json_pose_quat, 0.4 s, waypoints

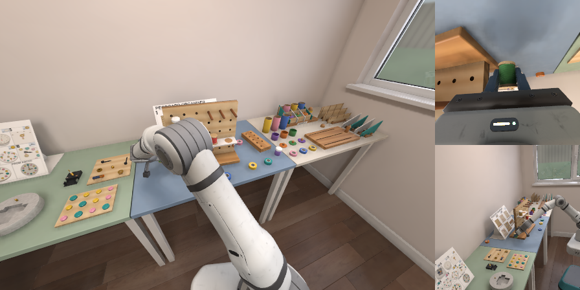R 637 402 75, 69 -5 -73, 6 100 -1, 34. Base. Head -5 37. Camera 11 143 614, 80 -7 -60, -9 -100 0
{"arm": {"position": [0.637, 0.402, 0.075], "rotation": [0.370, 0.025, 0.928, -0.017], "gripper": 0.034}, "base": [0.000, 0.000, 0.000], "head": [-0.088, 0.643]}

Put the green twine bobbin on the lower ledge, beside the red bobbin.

{"arm": {"position": [0.583, 0.345, 0.154], "rotation": [0.310, -0.062, 0.949, -0.009], "gripper": 0.000}}
